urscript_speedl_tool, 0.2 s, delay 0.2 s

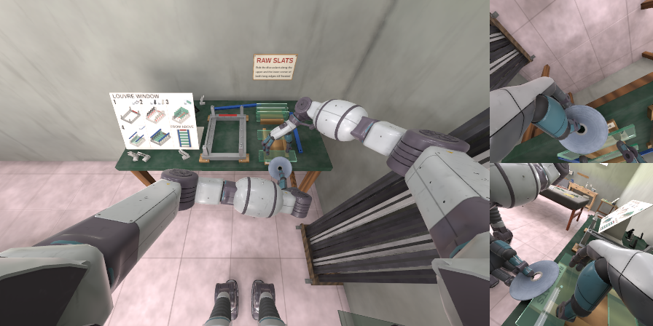R 175 678 573, 0 98 -20, -99 -2 -11, 89, tips 24 1 153, 33 111 155, 10 111 152. L 196 738 454, -1 7 100, -9 -99 7, 2, tips 26 -43 153, 33 -66 155, 8 -63 154. Base. Head 0 54. Camera 726, 0 81 58, 100 0 0

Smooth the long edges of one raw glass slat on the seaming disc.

speedl(in_tool([0.000, 0.000, 0.000, 0.00, 0.00, 0.00]), a=5) # right
rq_move(70) # right
set_thumb([0.000, 0.000, 0.000]) # right
set_index([0.000, 0.000, 0.000]) # right
set_middle([0.000, 0.000, 0.000]) # right
speedl(in_tool([0.239, 0.022, 0.001, 0.00, 0.00, 0.00]), a=5) # left
rq_move(255) # left
set_thumb([0.000, 0.000, 0.000]) # left
set_index([0.000, 0.000, 0.000]) # left
set_middle([0.000, 0.000, 0.000]) # left
set_base([0.000, 0.000, 0.00])
set_head([0.00, 0.00])
